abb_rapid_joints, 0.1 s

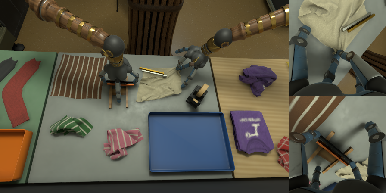R joints 63 60 -120 115 49 -79 -25, 488 -206 30, 0 1 -100, 1 100 1, 144, tips 0 -85 179, 116 0 177, 0 78 179, -116 0 177. L joints 53 82 -147 123 42 -25 -173, 391 143 29, 0 -45 -90, 7 -89 45, 0, tips 0 11 182, 116 0 177, -2 -4 181, -115 0 177. Torso joints 479. Base. Camera 890 -125 800, -37 7 -93, 1 100 7
T_ROB_R: MoveAbsJ [62.5,59.9,-120.2,115.5,49.3,-79.3,-24.6], vmax, fine, tool0;
T_ROB_R: g_MoveTo 144.1;
T_ROB_R: Set_thumb [0.0,-85.2,179.1];
T_ROB_R: Set_index [116.4,-0.3,176.6];
T_ROB_R: Set_middle [0.2,78.5,178.7];
T_ROB_R: Set_ring [-116.4,0.1,176.8];
T_ROB_L: MoveAbsJ [52.6,82.2,-146.5,123.1,41.6,-25.4,-172.5], vmax, fine, tool0;
T_ROB_L: g_MoveTo 0.0;
T_ROB_L: Set_thumb [0.0,10.9,182.2];
T_ROB_L: Set_index [116.0,0.0,177.1];
T_ROB_L: Set_middle [-1.7,-4.2,181.1];
T_ROB_L: Set_ring [-115.1,0.0,177.2];
Set_torso [478.9];
Set_base [0.0,0.0,0.0];

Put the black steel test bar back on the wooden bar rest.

T_ROB_R: MoveAbsJ [62.5,59.9,-120.3,115.5,49.2,-79.4,-24.4], vmax, fine, tool0;
T_ROB_R: g_MoveTo 148.3;
T_ROB_R: Set_thumb [0.0,-87.5,178.9];
T_ROB_R: Set_index [116.5,-0.3,176.6];
T_ROB_R: Set_middle [0.0,81.3,178.7];
T_ROB_R: Set_ring [-116.4,0.1,176.7];
T_ROB_L: MoveAbsJ [52.6,82.2,-146.5,123.0,41.7,-25.3,-172.6], vmax, fine, tool0;
T_ROB_L: Set_thumb [0.0,-21.3,161.0];
T_ROB_L: Set_index [115.6,0.0,177.3];
T_ROB_L: Set_middle [-0.3,36.3,152.6];
T_ROB_L: Set_ring [-115.5,0.0,177.5];
Set_base [0.1,0.0,0.0];
